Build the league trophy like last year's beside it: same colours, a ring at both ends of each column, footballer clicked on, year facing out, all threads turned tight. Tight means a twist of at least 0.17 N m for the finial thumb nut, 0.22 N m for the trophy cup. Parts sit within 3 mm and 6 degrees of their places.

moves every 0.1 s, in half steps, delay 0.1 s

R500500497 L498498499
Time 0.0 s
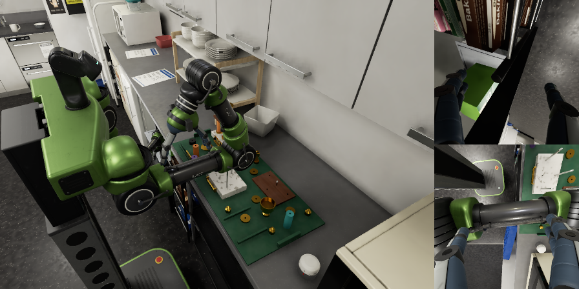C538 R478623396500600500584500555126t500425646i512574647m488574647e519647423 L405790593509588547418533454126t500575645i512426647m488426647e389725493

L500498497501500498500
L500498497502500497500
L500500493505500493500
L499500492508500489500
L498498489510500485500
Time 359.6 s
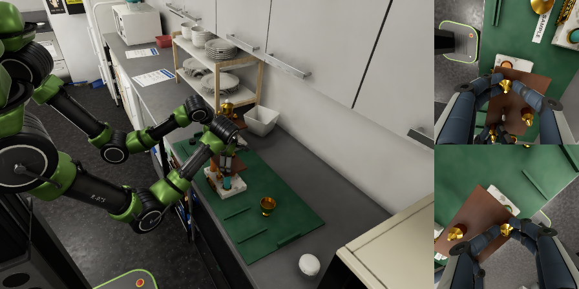C538 R511672432499600499465499406013t500482644i512511646m488513647e446652364 L497673460500600500588500548013t500516644i512486646m488486646e404652438

hold
hold
hold
hold
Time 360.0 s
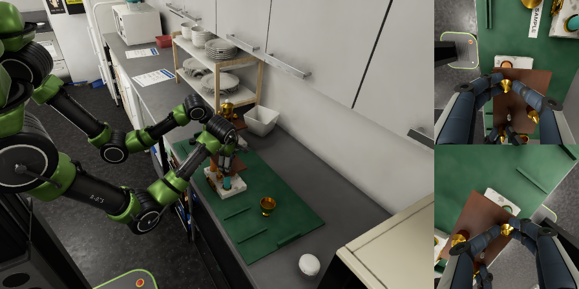C538 R511672432500600499461500408013t500482644i512511646m488513647e445652364 L497673460499600500590500544013t500516644i512486646m488486646e403652439

L496496499500498500500t500488495i500511496m500510496
L496496499500490500500t500501500i500501500m500501500
L496496499500454500500t500501500i500499500m500499500
L497496500500414500500t500501500i500498500m500498500
L497498500500384500500
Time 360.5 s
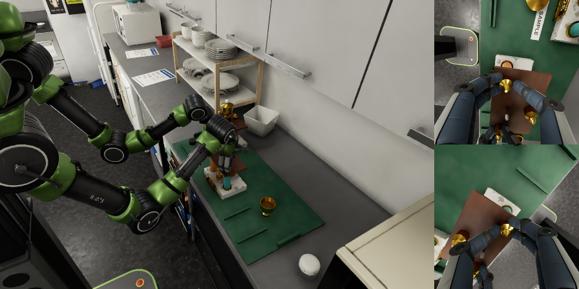C538 R511672432500600499461500408013t500482644i512511646m488513647e445652364 L497672460499600499579501562018t500519645i512484646m488484646e405651438

L497498500501370498500
L497498500503366500500
L497498500503372500500
L497498500503408500500
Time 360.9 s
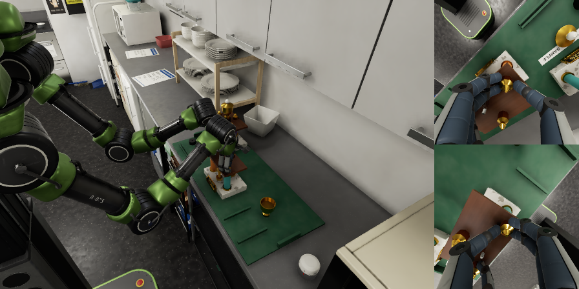C538 R511672432500600499461500408013t500482644i512511646m488513647e445652364 L497672460500600499515501599019t500519645i512483646m488484646e413647436

hold
L497498500500482500500t500498499
Li500501500
hold
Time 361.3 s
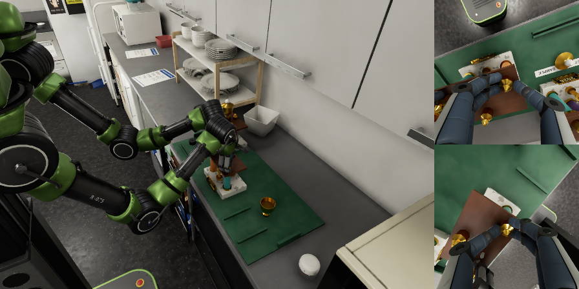C538 R511672432500600499461500408013t500482644i512511646m488513647e445652364 L497672460500600500493500600018t500519644i512483646m488484646e416645436

L496498499i500501499
Lt500503501i500499500m500504500
hold
Lt500497500i500503499m500502499
Lt500488496i500510497m500508497
Lt500481492i500516494m500514494
Lt500484493i500513495
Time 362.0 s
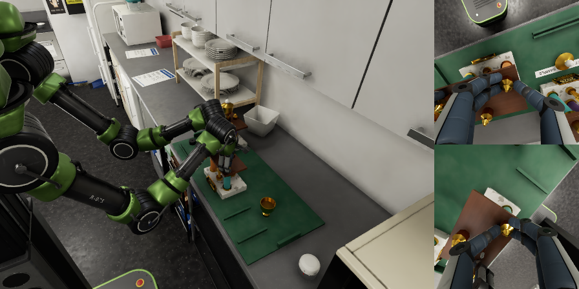C538 R511672432500600499461499408013t500482644i512511646m488513647e445652364 L497672460500600500494500600014t500517644i512486645m488486646e416645436

hold
Lt500484493i500513495m500514494
hold
Lt500483493m500515494
Li500514495
Lt500482493
L497496500500504500500t500482492i500515494m500516493
L497498500500526500500t500481492
L497498500500546500500m500517493
L497498500501544498500t500478490i500518492m500518492
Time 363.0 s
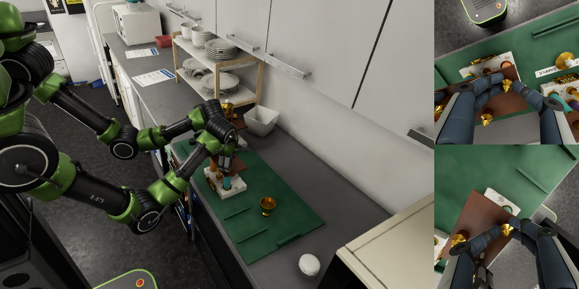C538 R511672432500600499461499408013t500482644i512511646m488513647e445652364 L497672460500600499501501600014t500517644i512486646m488486646e414646436

Lt500477489m500518492
hold
Li500519492
Rt500523490i500479489m500480490
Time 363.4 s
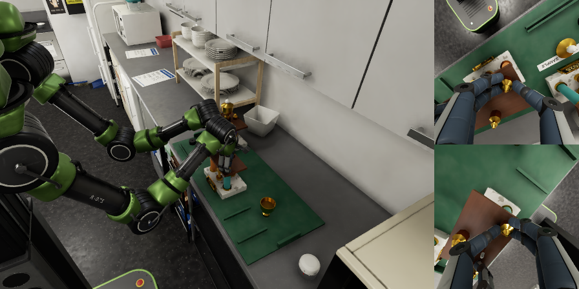C538 R511672432500600499461499408013t500482644i512511646m488513647e445652364 L497672460500600500516500599013t500517644i512486646m488487645e413647436

hold
L497496500500514500500
L497496500500540500500
L497496500500548500500
L497498500500538500500
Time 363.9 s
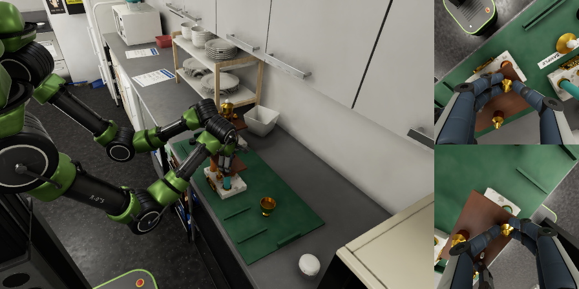C538 R511672432500600500461500408013t500482644i512511646m488513646e445652364 L497672460500600499533501594013t500517644i512486646m488487645e411648436

hold
hold
Li500521490
hold
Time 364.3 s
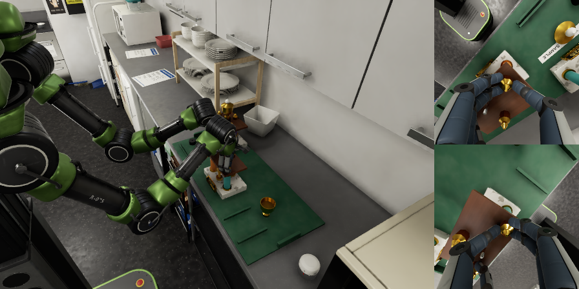C538 R511672432500600500461500408013t500482644i512511646m488513646e445652364 L497672460500600499538501592013t500517644i512485646m488488645e410648436

L494498501501504498500
L494498501500526500500
L496498499500546500500
L494498501500544500500m500515493
hold
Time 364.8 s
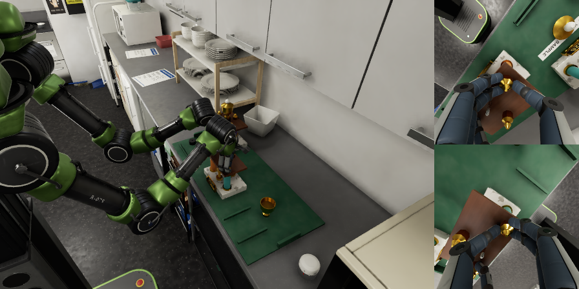C538 R511672432500600500461500408013t500482644i512511646m488513646e445652364 L497672459500600499554501584012t500517644i512485646m488490645e408650436

hold
L493498503i500523489m500512494
hold
R497498500500502500500
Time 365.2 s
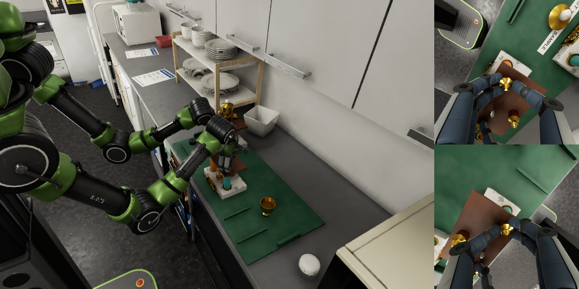C538 R511672432500600500461500408013t500482644i512511646m488513646e445652364 L497672459500600500558500582012t500517644i512485646m488490645e407650437

R497498500500510500500
R497498500500528500500
R497498500500534500500
R497498500500526500500
hold
